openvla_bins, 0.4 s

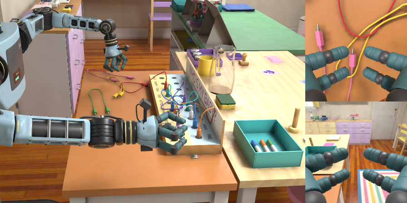R 92 75 960, 100 -2 9, 9 42 -90, 19, tips 19 -18 109, 19 18 109, -19 18 109, -19 -18 109. L -168 -141 1814, 18 94 30, -46 35 -81, 19, tips 19 18 109, 19 -17 109, -19 -18 109, -19 18 109. Base. Camera 696, 2 -91 -42

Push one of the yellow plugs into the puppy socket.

128 128 128 128 128 128 43 128 128 128 128 128 128 128 128 128 128 128 128 130 125 124 131 122 129 43 128 128 128 128 128 128 128 128 128 128 128 128 128 128 128
